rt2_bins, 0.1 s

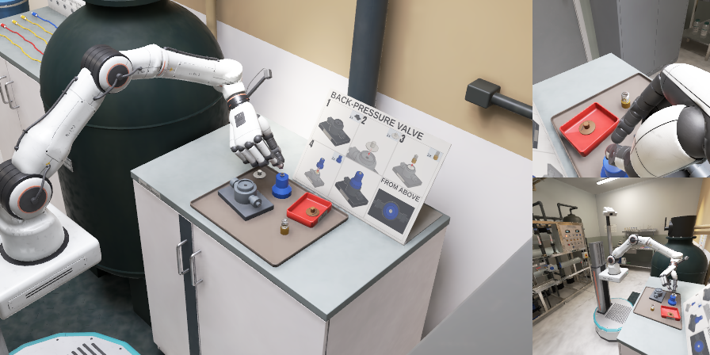R 700 -269 981, 34 -51 -79, -83 -56 0, 0, tips 22 54 176, 23 78 177, 9 62 103, -14 58 92, -30 56 83. Camera -477 -1287 2055, 60 54 -59, 68 -73 2

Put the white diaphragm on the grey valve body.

0 129 146 125 127 127 122 255 128 128 128 128 128 128 128 128 128 128 128 128 128 128 128
